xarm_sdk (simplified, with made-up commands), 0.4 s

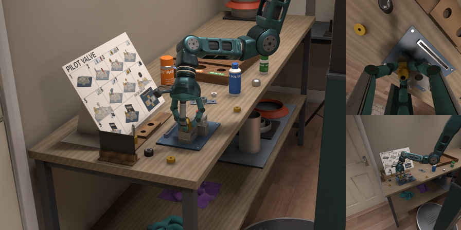R 334 311 916, 0 0 -100, 14 -99 0, 24, tips 0 -20 152, 17 10 151, -18 10 152. Base. Camera -198 1774 1636, 34 -85 -40, -94 -35 -3
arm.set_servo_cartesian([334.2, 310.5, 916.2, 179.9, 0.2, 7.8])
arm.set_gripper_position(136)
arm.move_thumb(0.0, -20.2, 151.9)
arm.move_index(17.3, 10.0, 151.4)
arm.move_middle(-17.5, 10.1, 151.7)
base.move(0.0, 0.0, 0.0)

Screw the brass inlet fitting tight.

arm.set_servo_cartesian([334.2, 310.4, 916.1, 180.3, -0.2, -30.4])
arm.set_gripper_position(48)
arm.move_thumb(0.0, -7.2, 145.9)
arm.move_index(1.3, 1.0, 143.4)
arm.move_middle(-1.5, 1.1, 142.7)
base.move(0.2, 0.0, 0.0)
